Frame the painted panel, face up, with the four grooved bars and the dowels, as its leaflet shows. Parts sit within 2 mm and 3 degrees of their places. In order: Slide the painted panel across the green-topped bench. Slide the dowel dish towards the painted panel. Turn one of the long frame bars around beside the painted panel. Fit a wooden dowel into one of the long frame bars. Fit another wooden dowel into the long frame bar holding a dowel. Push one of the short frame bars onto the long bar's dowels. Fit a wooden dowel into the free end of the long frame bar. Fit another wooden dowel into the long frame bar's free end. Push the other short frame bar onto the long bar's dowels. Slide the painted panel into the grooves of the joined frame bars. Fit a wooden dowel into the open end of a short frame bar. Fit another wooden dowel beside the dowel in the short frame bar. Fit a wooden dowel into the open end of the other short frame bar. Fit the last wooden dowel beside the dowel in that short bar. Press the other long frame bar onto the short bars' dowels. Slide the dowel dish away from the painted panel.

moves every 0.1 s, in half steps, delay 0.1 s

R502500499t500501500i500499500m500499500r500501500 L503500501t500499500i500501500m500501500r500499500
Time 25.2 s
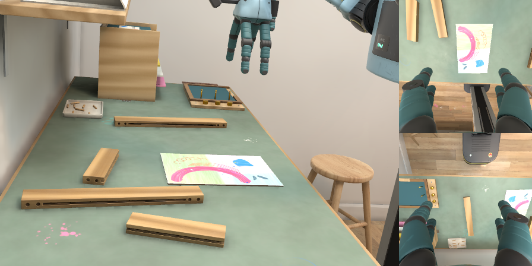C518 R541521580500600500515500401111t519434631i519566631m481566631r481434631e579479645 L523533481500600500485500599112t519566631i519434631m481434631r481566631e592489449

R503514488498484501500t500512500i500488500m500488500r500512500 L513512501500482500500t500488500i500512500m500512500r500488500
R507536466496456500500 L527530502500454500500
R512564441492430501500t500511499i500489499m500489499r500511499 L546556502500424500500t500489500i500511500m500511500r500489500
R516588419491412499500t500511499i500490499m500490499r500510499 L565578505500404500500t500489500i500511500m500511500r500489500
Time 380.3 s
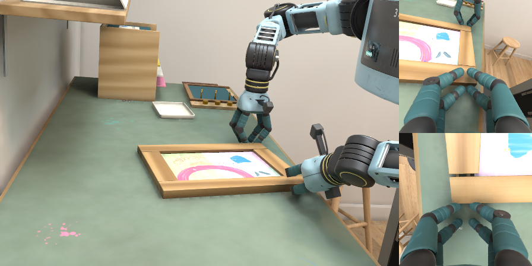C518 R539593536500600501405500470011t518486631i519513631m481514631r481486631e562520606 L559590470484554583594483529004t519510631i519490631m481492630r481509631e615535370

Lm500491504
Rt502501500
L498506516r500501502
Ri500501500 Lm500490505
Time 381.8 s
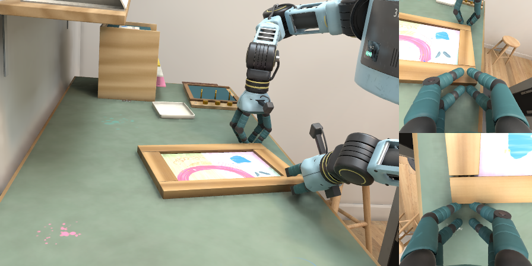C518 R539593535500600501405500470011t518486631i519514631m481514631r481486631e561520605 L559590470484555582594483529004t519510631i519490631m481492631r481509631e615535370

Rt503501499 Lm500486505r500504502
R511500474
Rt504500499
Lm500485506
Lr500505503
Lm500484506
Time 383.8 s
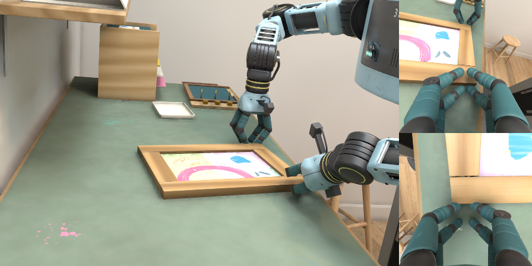C518 R539593535500600502405500469011t518486631i519514631m481514631r481486631e561520605 L559590470484556582594483530004t519510631i519490631m481492631r481509631e615535370

hold
Ri500503500
L493506529m500478506
L494506531r500508503
hold
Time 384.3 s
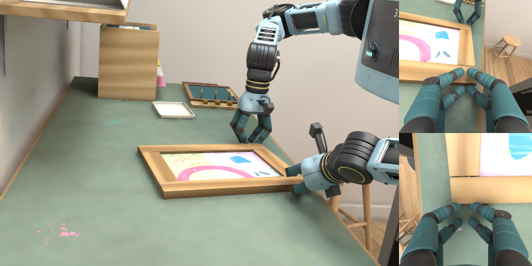C518 R539593535500600502405500470011t518486631i519514631m481514631r481486631e561520605 L559590470484556582594483530004t519510631i519490631m481492630r481509631e615535370

R511500474 L494506531m500477507r500509504
Ri500502501
hold
R500500500500500500500 L500500500500500500500m500476507r500510504
Lm500475507
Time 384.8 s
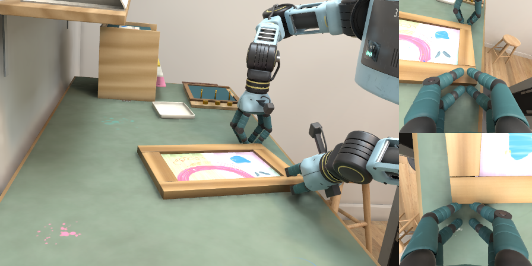C518 R539593535500600502405500470011t518486631i519514631m481514631r481486631e561520605 L559591470485556581594483530004t519510631i519490631m481492630r481509630e614535370

Ri500502501 Lm500475507
Lr500508503
hold
Rt501500500 Lr500504501
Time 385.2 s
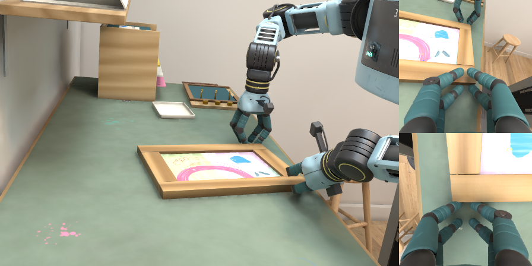C518 R539593535500600502405500469013t521486631i519516632m481514631r481486631e561520605 L560590469485557581594483530004t519510631i519490631m481489632r481514633e614534369

Ri500499500 Lr500503501
Rt500499500i500498499 Lm500478504r500502500
L497504503m500479504r500501500
R501500502
R494500507 L494502501r500499500
R467500505 L473486488m500480503r500498499
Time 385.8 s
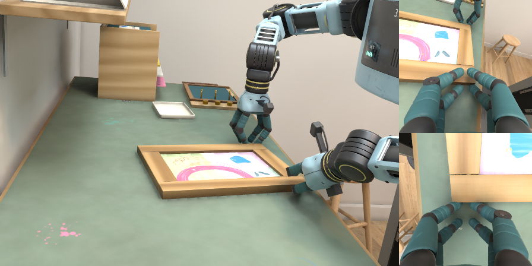C518 R539593535500600502405500469012t520486631i519514631m481514631r481486631e561520605 L560590469485556581594482530004t519510631i519490631m481488633r481515633e615534369

R433500500 L446470471502500504500m500481503r500497499
R392500487t499500500 L408464452m500486502r500496498
R363500476498500501500t498500500 L375464441502498504500m500505499r500497499
R348498465 L351474436503498503500m500516496
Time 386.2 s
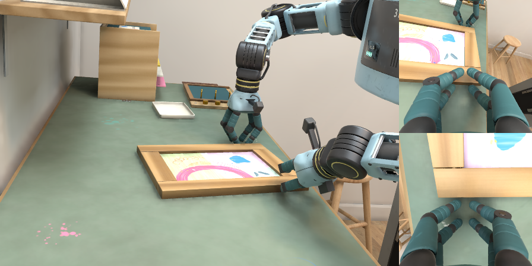C518 R530593535500600502405501470012t521486631i519514631m481514631r481486631e558520603 L553587466484556581594483530004t519510631i519490631m481471636r481512632e613534369

R340498457 L339482434m500517496
R336498453 L334490436502498506500m500512497
R337498450 L333498441m500506498
R346498451 L339504449502498504500
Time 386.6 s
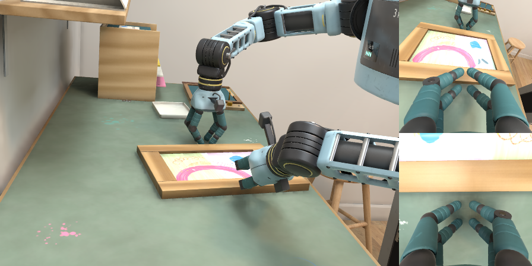C518 R506593529501600501405501469012t519486631i519514631m481514631r481486631e547522591 L528584456483555582594484530004t519510631i519490631m481487632r481510631e604541374

R358496454497500503500 L351512457502498504500
R380498458 L373516467
R401498462 L397522477
R424498465 L423526487499498503500
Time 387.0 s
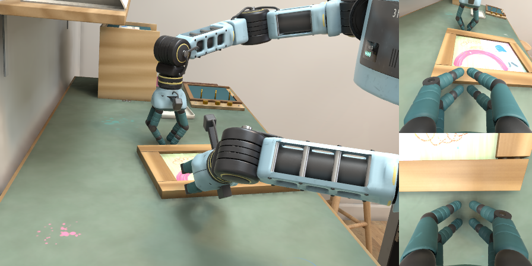C518 R485593523501600501405501470012t519486631i519514631m481514631r481486631e538524573 L506585449483553583594485530004t519510631i519490631m481489631r481510631e588547383

R443498468 L445530498
R465498478 L466526506
L481518512
L491512510
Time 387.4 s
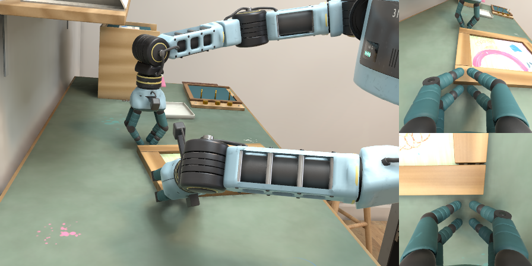C518 R472593517501600500405501470012t519486631i519514631m481514631r481486631e534524560 L494589446482552583594485530004t519510631i519490631m481489631r481510631e579548391

L499510507
hold
L502508504
hold
